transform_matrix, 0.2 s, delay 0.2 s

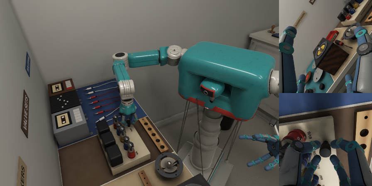R 459 -296 89, 3 -2 -100, -19 98 -3, 30, tips 0 -21 123, 22 0 123, 0 22 123, -22 0 123. L 376 256 197, 72 -69 -7, -69 -71 -11, 126, tips 0 73 123, 73 0 123, 0 -73 123, -73 0 123. Base. Camera 942 219 783, -61 -53 -59, -63 77 -5
right matrix: -0.981 -0.194 0.027 0.459 -0.195 0.981 -0.023 -0.296 -0.022 -0.028 -0.999 0.089; gripper: 0.030; thumb: 0.000 -0.021 0.123; index: 0.022 0.000 0.123; middle: 0.000 0.022 0.123; ring: -0.022 0.000 0.123
left matrix: -0.028 -0.692 0.721 0.376 -0.130 -0.713 -0.689 0.256 0.991 -0.113 -0.070 0.197; gripper: 0.126; thumb: 0.000 0.073 0.123; index: 0.073 0.000 0.123; middle: 0.000 -0.073 0.123; ring: -0.073 0.000 0.123
base: 0.000 0.000 0.000

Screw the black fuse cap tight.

right matrix: -0.982 -0.187 0.027 0.459 -0.188 0.982 -0.023 -0.295 -0.022 -0.027 -0.999 0.087; gripper: 0.021; thumb: 0.000 -0.016 0.123; index: 0.016 0.000 0.123; middle: 0.000 0.017 0.123; ring: -0.016 0.000 0.123
